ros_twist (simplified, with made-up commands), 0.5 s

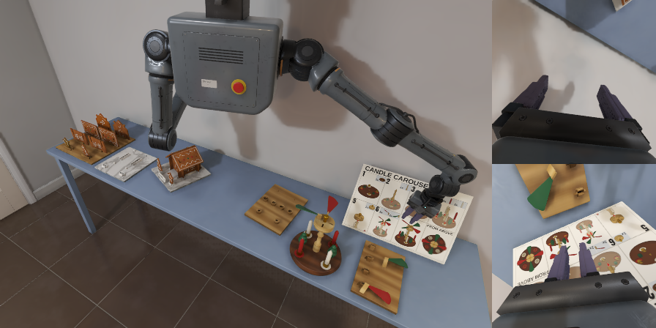R -14 -749 958, 16 15 -98, 44 87 20, 22. L 421 225 1139, 56 0 -83, 0 100 0, 94. Base. Camera -887 -230 1755, 79 14 -59, 20 -98 4

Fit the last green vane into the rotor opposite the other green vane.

right_twist: {linear: {x: -0.019, y: 0.019, z: -0.020}, angular: {x: 0.13, y: -0.05, z: -1.28}}
right_gripper: {position: 0.022}
left_twist: {linear: {x: 0.000, y: 0.000, z: 0.000}, angular: {x: 0.00, y: 0.00, z: 0.00}}
left_gripper: {position: 0.094}
cmd_vel: {linear: {x: 0.000, y: 0.000}, angular: {z: 0.000}}
